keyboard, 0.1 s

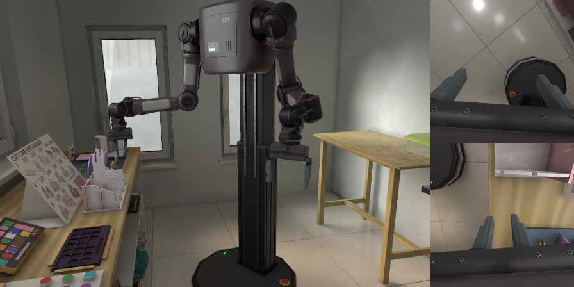R -454 369 1438, 0 100 0, -96 0 -29, 26. L 220 349 949, -9 99 -14, -84 0 54, 110. Base. Camera 1251, -1 22 97, 100 3 0

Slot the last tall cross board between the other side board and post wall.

B -11 -26 -0.9
